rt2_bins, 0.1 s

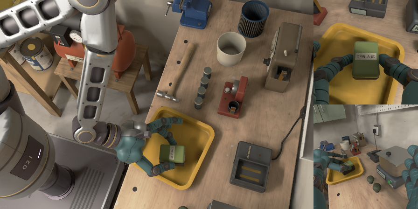R 699 -173 1150, 44 90 -7, 89 -44 -14, 202, tips 0 -119 232, 37 116 235, 0 116 235, -37 116 235. L 671 182 955, 75 17 -64, 23 -97 0, 60, tips 0 46 232, 37 -124 232, 0 -42 234, -37 -124 232. Camera 823 -125 2113, -20 38 -90, 95 31 -8

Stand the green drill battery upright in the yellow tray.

0 128 128 128 128 128 128 0 128 128 128 128 128 128 128 128 128 128 128 128 128 128 126 128 128 128 198 128 128 128 128 128 128 128 128 128 128 128 128
